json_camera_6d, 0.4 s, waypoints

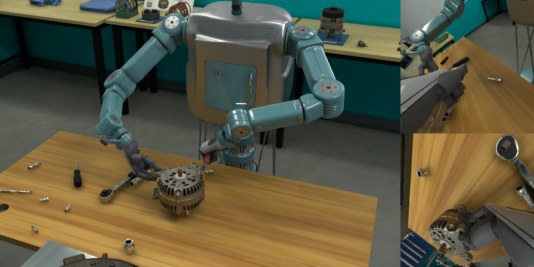R -134 118 1499, 87 22 -44, 2 87 48, 7, tips 18 38 123, 22 67 126, 4 53 121. L 49 111 1570, 13 81 57, 95 7 -32, 0, tips 54 -100 78, 24 -43 57, 5 -40 54. Base. Camera 958, -1 -87 -48
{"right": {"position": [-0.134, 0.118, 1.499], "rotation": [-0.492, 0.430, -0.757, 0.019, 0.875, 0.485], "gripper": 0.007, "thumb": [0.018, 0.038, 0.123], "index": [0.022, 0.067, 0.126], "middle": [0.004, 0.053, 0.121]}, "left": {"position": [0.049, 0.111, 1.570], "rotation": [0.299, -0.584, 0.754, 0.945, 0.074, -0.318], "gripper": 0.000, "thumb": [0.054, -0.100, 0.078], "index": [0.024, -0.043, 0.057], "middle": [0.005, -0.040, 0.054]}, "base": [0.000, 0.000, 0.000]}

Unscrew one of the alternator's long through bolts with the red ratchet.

{"right": {"position": [-0.134, 0.122, 1.501], "rotation": [-0.491, 0.434, -0.755, 0.020, 0.872, 0.488], "gripper": 0.000, "thumb": [0.022, 0.068, 0.107], "index": [0.020, 0.047, 0.120], "middle": [0.004, 0.053, 0.122]}, "left": {"position": [0.012, 0.110, 1.578], "rotation": [0.023, -0.607, 0.794, 0.996, -0.059, -0.074], "gripper": 0.000, "thumb": [0.054, -0.100, 0.078], "index": [0.023, -0.048, 0.055], "middle": [0.005, -0.046, 0.052]}, "base": [0.000, 0.000, 0.000]}
